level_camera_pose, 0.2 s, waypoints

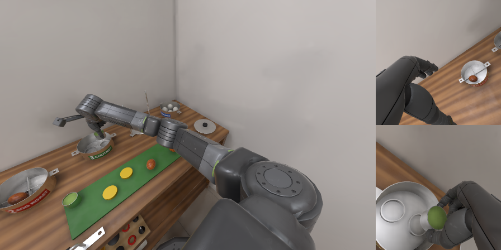R -418 454 447, 1 100 0, -72 0 70, 25, tips 14 18 124, 15 73 125, 7 44 66, -10 42 59, -22 41 54. L -483 111 33, 0 100 1, 72 0 -70, 96, tips 15 12 123, 21 -106 124, 4 -106 125, -13 -107 122, -28 -104 102. Base. Head -46 38. Camera 544, 3 65 76, 100 -5 0
R396613362501600500428500570025t500500500i500500500m500500500r500500500l500500500 L379528258500600501572500430096t500500500i500500500m500500500r500500500l500500500 B500500500 E500500

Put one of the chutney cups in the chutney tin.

R396619361500600500428500570011t500505500i500495499l501499501 E501500
